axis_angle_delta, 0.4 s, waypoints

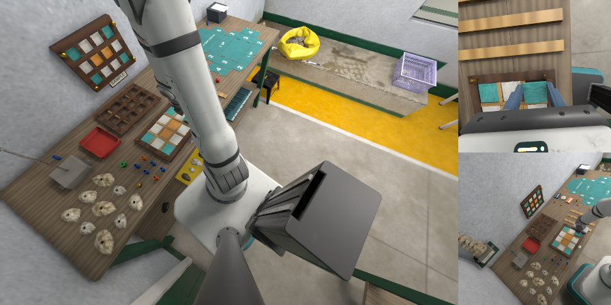R 418 -150 874, 8 -22 -97, -98 -17 -4, 49. Base. Camera -38 104 1486, 26 -32 -91, -77 -63 0

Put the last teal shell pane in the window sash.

position: 0.0 0.1 -0.6; rotation: 0.85 -0.47 0.24 0.3; gripper: 4.3
base: 0.0 0.0 0.0
